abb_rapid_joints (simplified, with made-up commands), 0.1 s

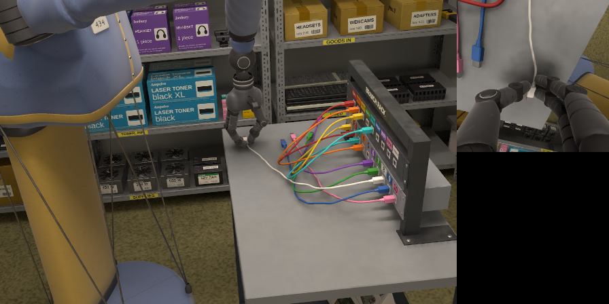R joints 105 6 -124 122 -53 -3 -13, 509 83 23, -2 3 -100, -83 -56 0, 6, tips 0 -16 176, 15 12 177, -15 13 178. Torso joints 776. Base. Camera 882 -1335 802, -26 83 -49, 96 25 -7
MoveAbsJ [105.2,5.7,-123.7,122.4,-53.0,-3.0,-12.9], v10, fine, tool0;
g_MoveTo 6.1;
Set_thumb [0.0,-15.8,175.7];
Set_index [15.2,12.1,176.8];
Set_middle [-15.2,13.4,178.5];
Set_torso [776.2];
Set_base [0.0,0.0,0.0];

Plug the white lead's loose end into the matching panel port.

MoveAbsJ [107.5,6.4,-122.9,123.7,-53.1,-1.1,-12.3], v100, fine, tool0;
g_MoveTo 0.3;
Set_thumb [0.0,-5.0,171.5];
Set_index [15.2,5.9,174.4];
Set_middle [-15.2,2.4,174.5];
